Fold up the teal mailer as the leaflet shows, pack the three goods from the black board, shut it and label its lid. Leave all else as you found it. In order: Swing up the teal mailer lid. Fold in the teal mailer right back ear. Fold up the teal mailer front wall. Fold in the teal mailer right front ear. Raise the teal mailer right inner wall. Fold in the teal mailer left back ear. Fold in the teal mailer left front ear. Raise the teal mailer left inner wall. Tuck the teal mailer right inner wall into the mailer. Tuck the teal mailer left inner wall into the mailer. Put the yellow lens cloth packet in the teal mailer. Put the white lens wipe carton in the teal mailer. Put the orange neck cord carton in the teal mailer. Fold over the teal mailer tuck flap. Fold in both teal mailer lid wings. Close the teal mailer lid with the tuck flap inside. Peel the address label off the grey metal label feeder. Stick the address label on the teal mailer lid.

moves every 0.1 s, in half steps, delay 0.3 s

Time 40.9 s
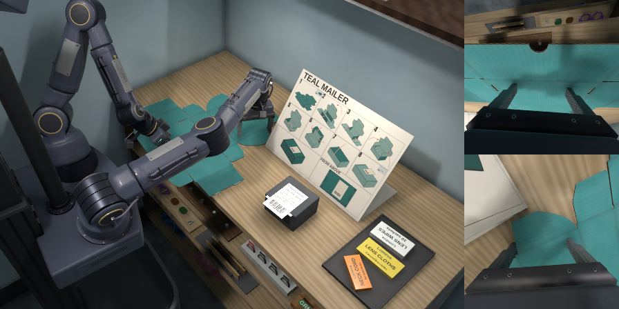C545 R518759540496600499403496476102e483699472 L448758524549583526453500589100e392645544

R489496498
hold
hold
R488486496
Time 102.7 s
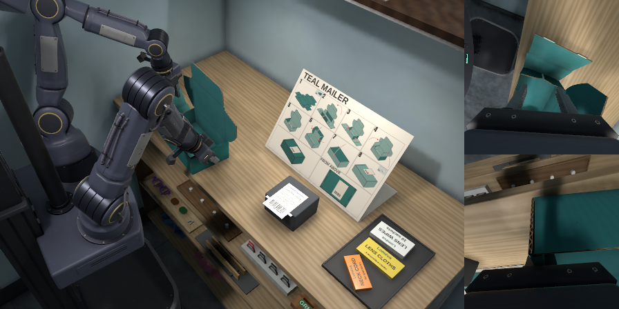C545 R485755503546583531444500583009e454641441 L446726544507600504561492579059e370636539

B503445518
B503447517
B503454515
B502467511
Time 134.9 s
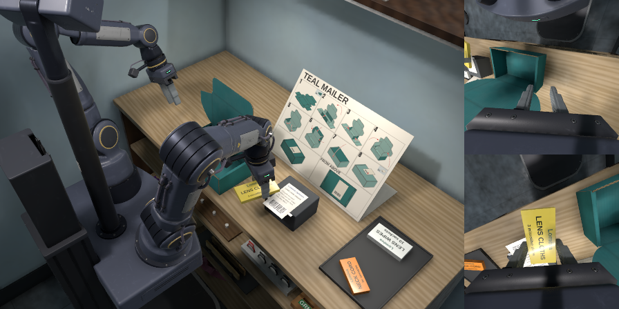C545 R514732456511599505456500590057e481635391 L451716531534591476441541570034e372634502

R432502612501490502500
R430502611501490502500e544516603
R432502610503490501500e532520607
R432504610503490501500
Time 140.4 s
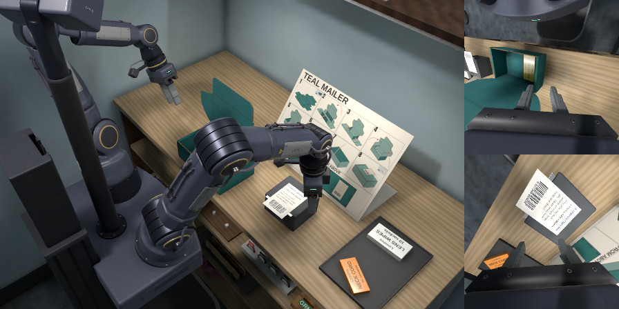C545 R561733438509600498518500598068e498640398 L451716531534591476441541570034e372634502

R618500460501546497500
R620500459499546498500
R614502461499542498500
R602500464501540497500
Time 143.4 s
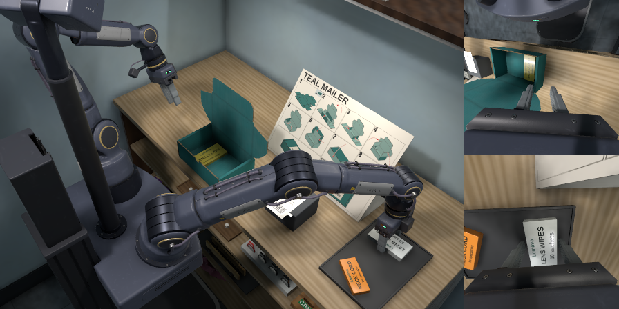C545 R609756422507599492574500567065e532672410 L451716531534591476441541570034e372634502

R497498499500500500497
hold
R499498498500500500497
hold
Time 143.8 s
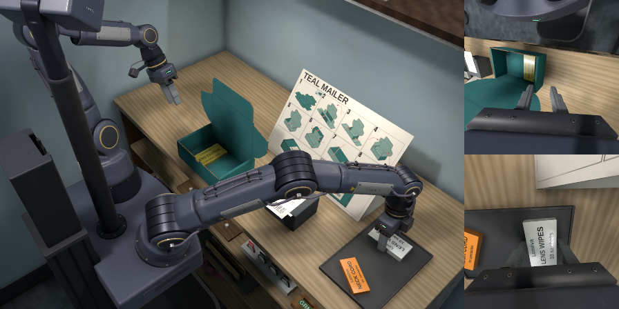C545 R609756422507599492574500567059e532672410 L451716531534591476441541570034e372634502

hold
R498498501
R498498501500500500497
hold
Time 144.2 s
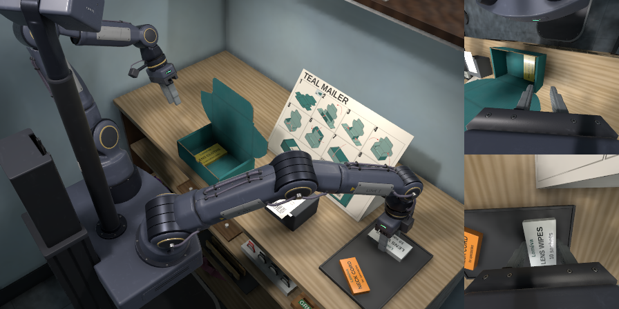C545 R609756421507599492574500567057e532673410 L451716531534591476441541570034e372634502

hold
R497484499
R497464499
R497426499
R491396501
R468400510500490500500e465448488
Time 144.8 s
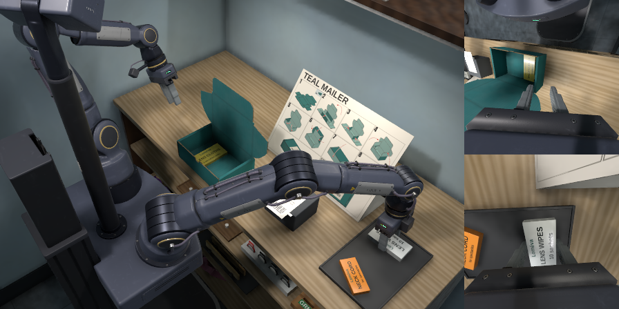C545 R609753422507599493574500567057e532671410 L451716531534591476441541570034e372634502

R440434519500476500500
R411462529500464500500
R389486540500456500500
R377496543500452500500
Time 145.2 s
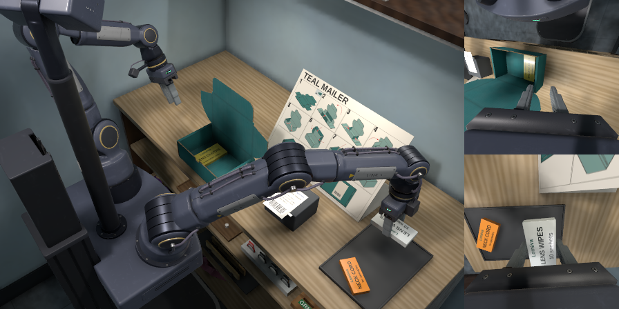C545 R605735423507599493570500571057e524660408 L451716531534591476441541570034e372634502

R376498542500452500500
R379500539498454501500
R376500542499452503500
R375498544501452502500
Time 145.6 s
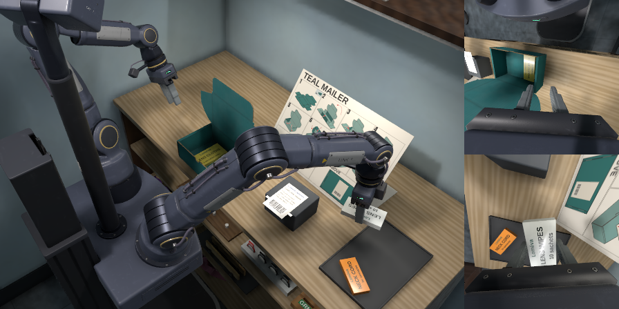C545 R581732432510599496543499590057e507645402 L451716531534591476441541570034e372634502

R377498540501454502500
R381500538498454501500
R380500541498452501500
R379498542501452502500
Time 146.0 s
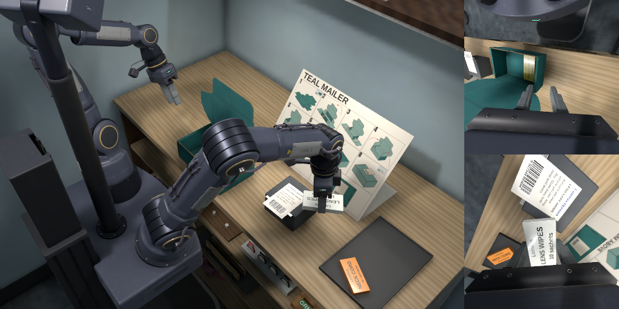C545 R554732441511599499509500600057e492638396 L451716531534591476441541570034e372634502

R381498543501454502500
R386500546499456503500
R394500558499458503500
R409502577501470502500
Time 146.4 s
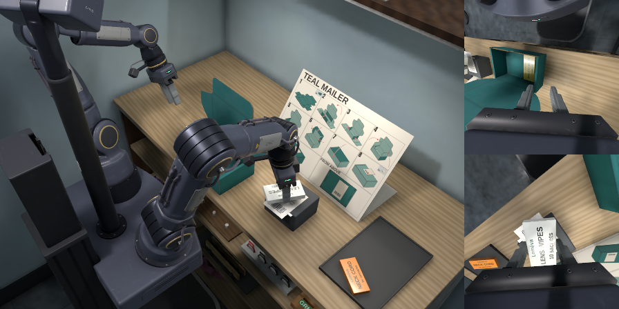C545 R528732450511599503473500596057e483635392 L451716531534591476441541570034e372634502

R421504593501480502500
R429502605500484500500
R435504607500484500500e555514591
R443516597501486502500
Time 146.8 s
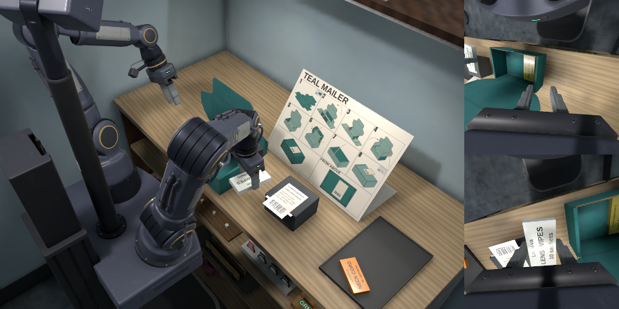C545 R507733465510599506448500585057e487635398 L451716531534591476441541570034e372634502

R451534587501486502500
R474568557
R496594527
R505584507
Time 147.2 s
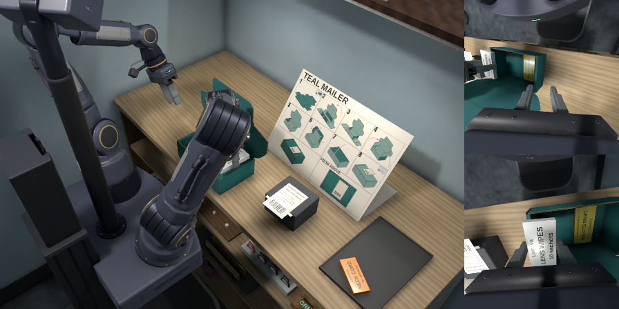C545 R493736487509599506438501579057e497639419 L451716531534591476441541570034e372634502

R502562499
R501538497
R501524497
R501512497
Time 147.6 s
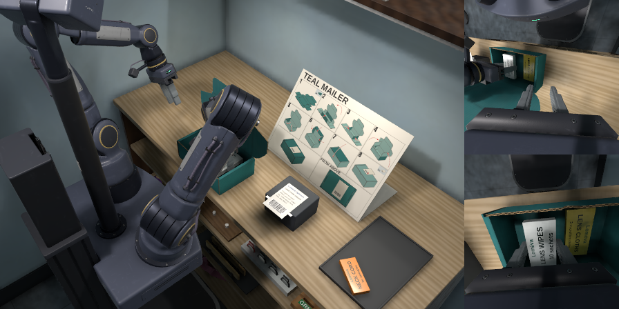C545 R492753493508599506436500577057e501644433 L451716531534591476441541570034e372634502

hold
hold
R499498498
hold
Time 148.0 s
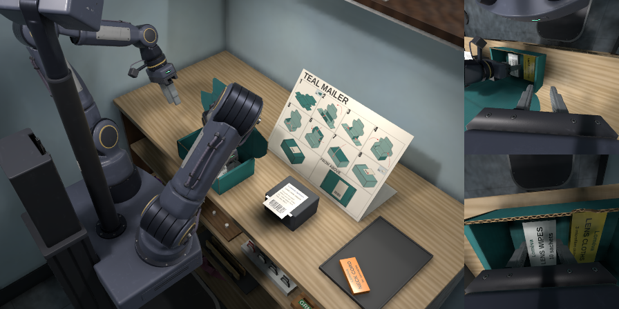C545 R492757493508599507436500577057e502645434 L451716531534591476441541570034e372634502

hold
hold
R501500497500500500511
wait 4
R499498498
hold
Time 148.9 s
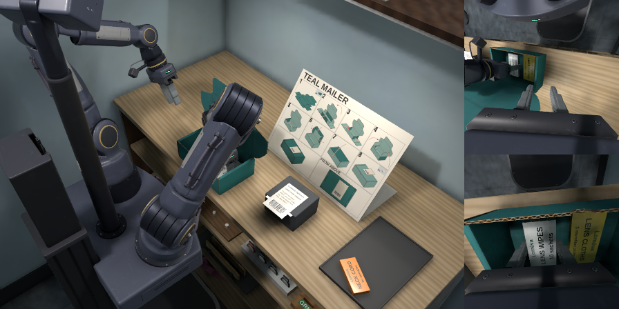C545 R492757493508599507436500577064e502645434 L451716531534591476441541570034e372634502

hold
R499490498
R499468498
R497440492
R490410482
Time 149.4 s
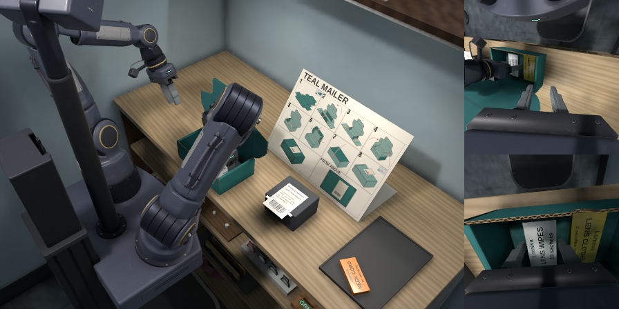C545 R492757493508599507436500577068e501645434 L451716531534591476441541570034e372634502

R496402462500498500500
R523430431500492500500
R550460407500488500489
R566482394498486501500
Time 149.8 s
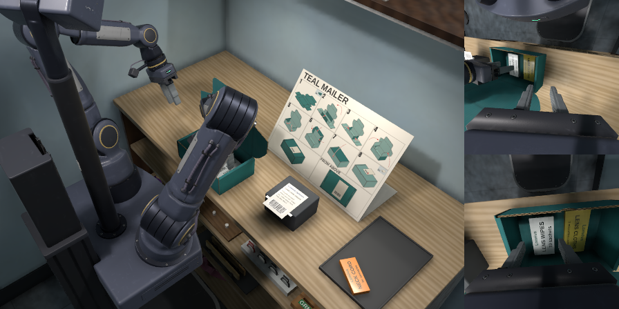C545 R492738487508599507435500576068e496639420 L451716531534591476441541570034e372634502

R572490390498484501500
R580492387500482500500
R583492392499478498500
R587496401499470498500
